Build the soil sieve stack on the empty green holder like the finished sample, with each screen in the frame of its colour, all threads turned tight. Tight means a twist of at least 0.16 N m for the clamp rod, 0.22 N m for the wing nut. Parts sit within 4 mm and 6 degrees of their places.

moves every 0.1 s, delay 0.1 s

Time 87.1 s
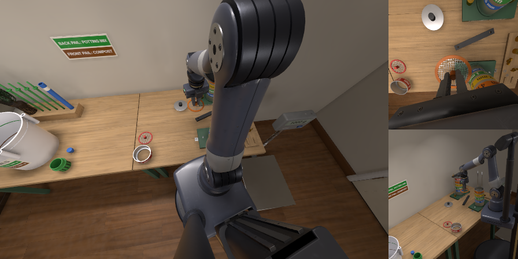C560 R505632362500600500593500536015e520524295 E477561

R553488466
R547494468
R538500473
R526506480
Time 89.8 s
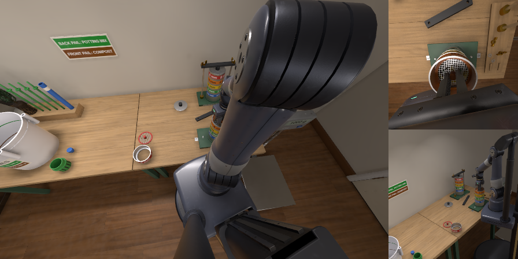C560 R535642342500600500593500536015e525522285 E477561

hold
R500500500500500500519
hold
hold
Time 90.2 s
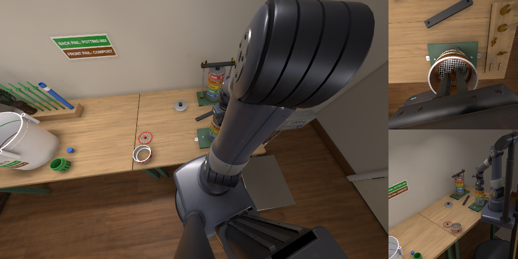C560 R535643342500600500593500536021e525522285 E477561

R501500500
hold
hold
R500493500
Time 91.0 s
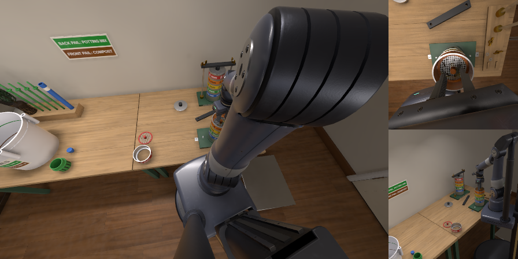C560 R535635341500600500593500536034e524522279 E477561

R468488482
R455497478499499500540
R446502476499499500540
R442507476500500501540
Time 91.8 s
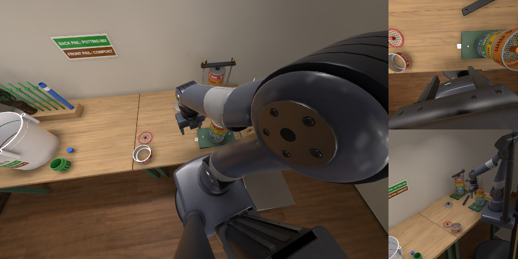C560 R493635324501600501593499537077e528522268 E477561

R441522485
R441524487
R441527488
R442529490
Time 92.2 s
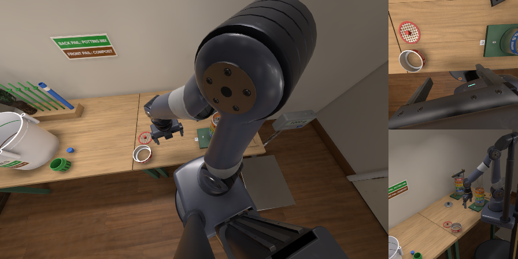C560 R468645317502600500593499537110e515523283 E477561

R443531491
R445532492
R446533493
R452532495
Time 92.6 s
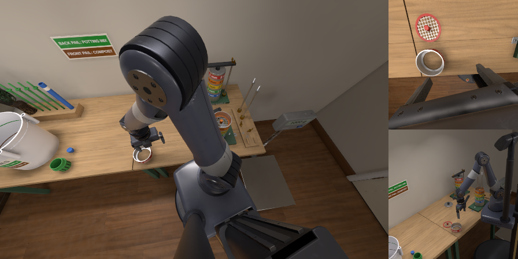C560 R443658313502600500593499537110e491530292 E477561

R460530496
R471525498
R482519499
R491513499
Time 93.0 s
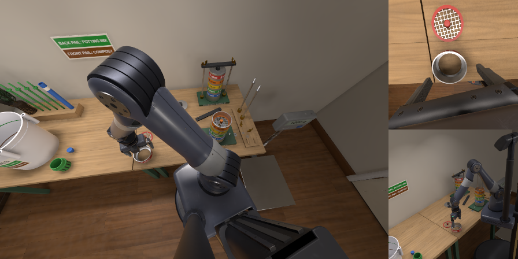C560 R427670312501600500593499537110e473540296 E477561

R497505500
R500501500500500501500
hold
hold
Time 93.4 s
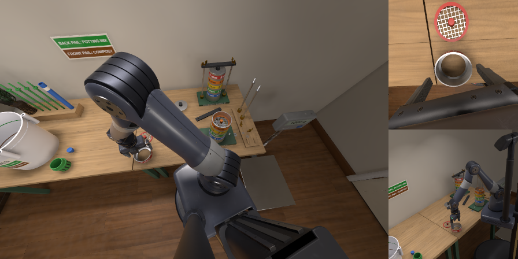C560 R426673312500600500593500537110e469543297 E477561

hold
hold
R502499500
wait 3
R501512500
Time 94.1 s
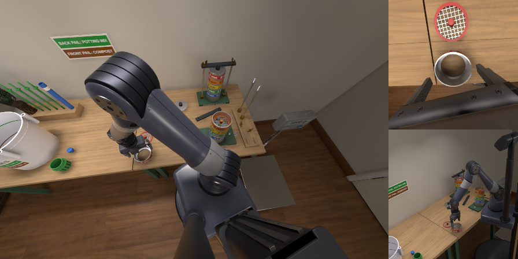C560 R426672312500600500593500537110e469543297 E477561

R501525501
R501527501
R501523500500500500481
R501513500
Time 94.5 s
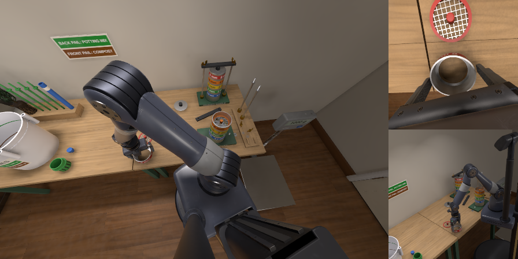C560 R426682312500600500593500537110e464548299 E477561

R501503500
hold
R502497500
R506488501
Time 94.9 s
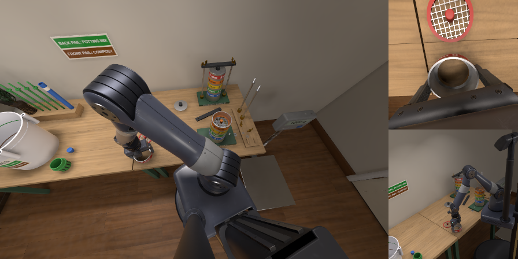C560 R426684312501600500593500537100e462550299 E477561

R512477503
R525466506
R537460509
R546458512
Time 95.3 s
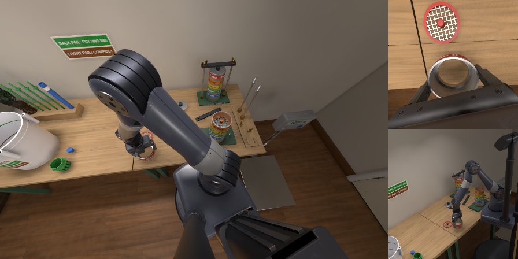C560 R434673314500600500593500537100e470543298 E477561

R550459513
R552461513
R553462514
R553463515
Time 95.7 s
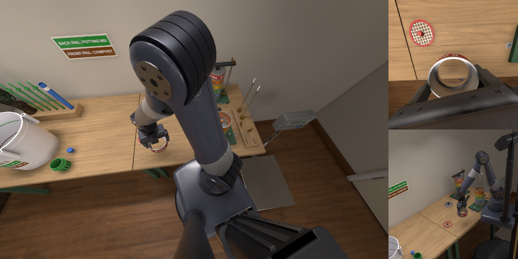C560 R455656319500600499593501537100e493529295 E477561

R554464515
R555466515
R555468516
R556470516
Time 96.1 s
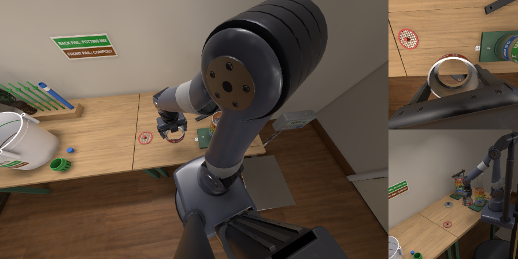C560 R479641326499600499593501537100e517523283 E477561

R558471517501500499500
R559475518
R560479519
R562484519
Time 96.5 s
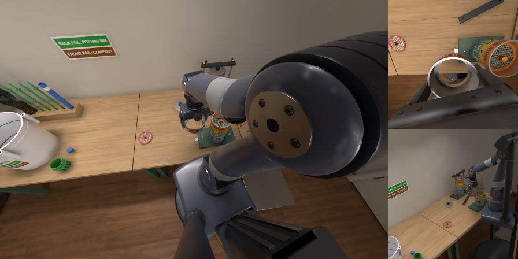C560 R504629333499600500593501537100e527522268 E477561

R561489518
R553495517
R545501514
R532506510
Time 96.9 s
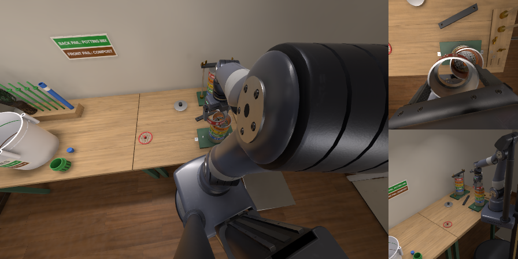C560 R528625340499600500593501537100e523522267 E477561

R519509507
R509507504
hold
hold
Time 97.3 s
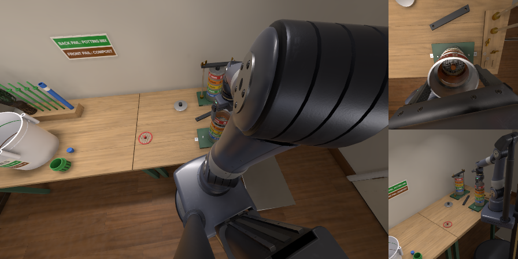C560 R535628342500600500593500537100e523522273 E477561

hold
hold
hold
R499500501
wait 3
R501502500
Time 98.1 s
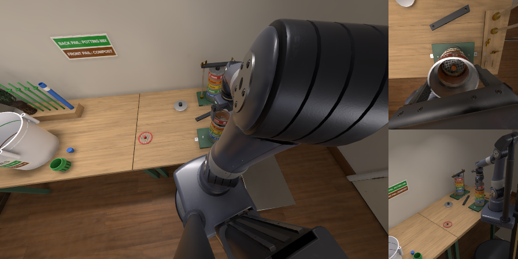C560 R534628342500600500593500537100e523522273 E477561

R502505499
R501506500
R500505500
R500507500
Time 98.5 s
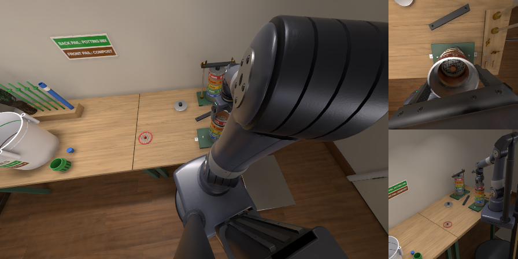C560 R535631342500600500593500537100e523522275 E477561

R500508500
R500507500
R500505500
R501503500
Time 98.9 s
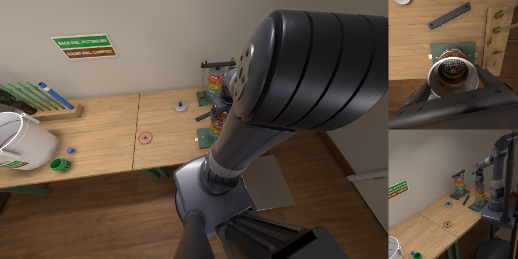C560 R535634342500600500593500537100e524522277 E477561

hold
hold
hold
R500501500500500500510
hold
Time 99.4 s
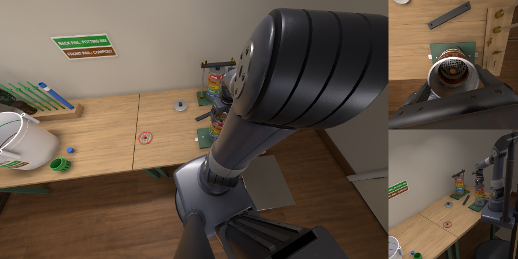C560 R535634342500600500593500537100e524522278 E477561

hold
hold
R500492500
R500479500
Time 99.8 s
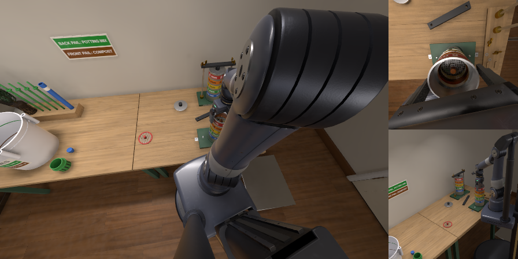C560 R535634342500600500593500537110e524522278 E477561

R498471500
R493469500
R481475501
R463486501
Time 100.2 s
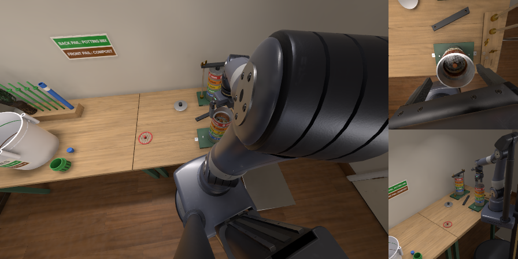C560 R532622342500600500593500537110e523522270 E477561

R448496499500500500460
R438502499500500501460
R435508499500500501460
R432513499500500501460
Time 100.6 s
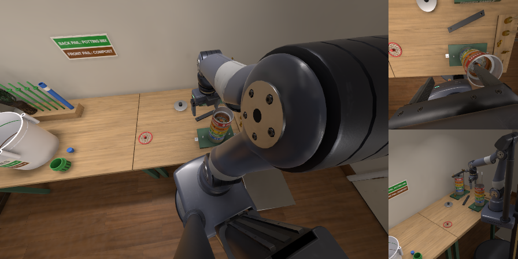C560 R509620342501600500593499537094e525522268 E477561

R433516499500499501460
R435520499500500501460
R436523499500500501462
R437527499
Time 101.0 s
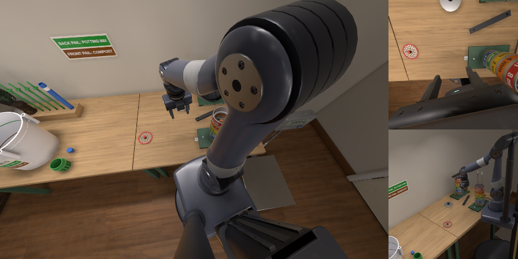C560 R480628341501600500593499537058e520522281 E477561

R439530499
R440533499
R441535500
R443538500
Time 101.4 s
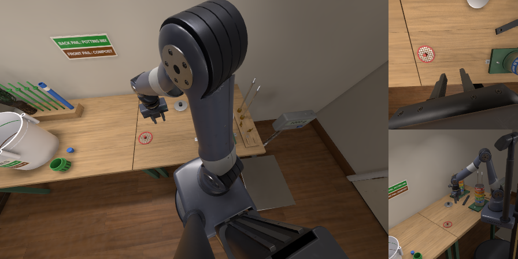C560 R453641341501600500593499537034e503527296 E477561

R446541500
R449544500
R456545500
R468543500
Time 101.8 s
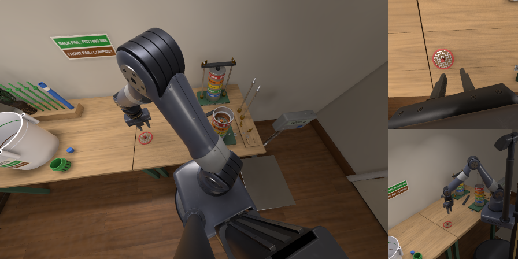C560 R430659341501600500593499537034e481539307 E477561

R479538501
R490528501
R497517500
R500507500500500501500
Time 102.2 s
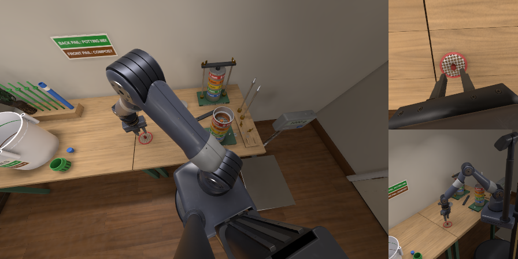C560 R422673341501600500593499537034e469550312 E477561

hold
hold
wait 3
R502498499
hold
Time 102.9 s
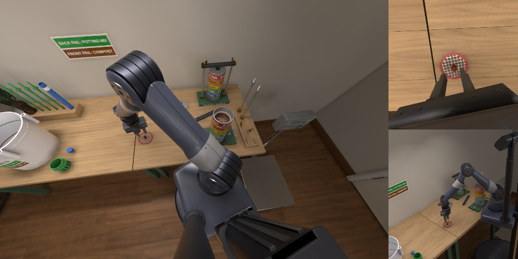C560 R421675341500600500593500537034e468551312 E477561

R502499499
hold
hold
R502512500
R503525500
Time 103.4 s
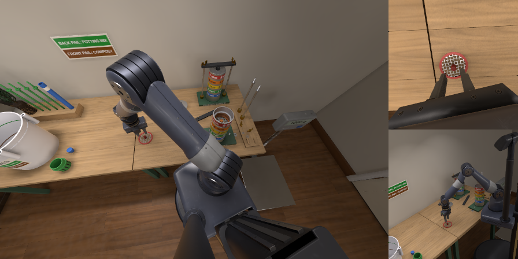C560 R422675341500600500593500537034e468551312 E477561

R502528500
R501522500500500501474
R502512500
hold
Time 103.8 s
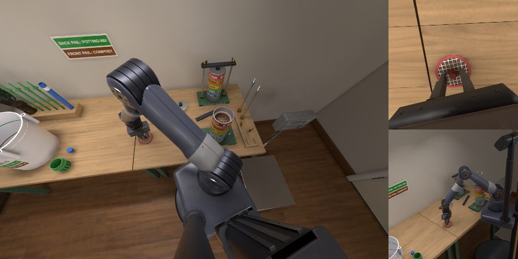C560 R422686341500600500593500537029e464557315 E477561

hold
hold
hold
R501497499
R506487499
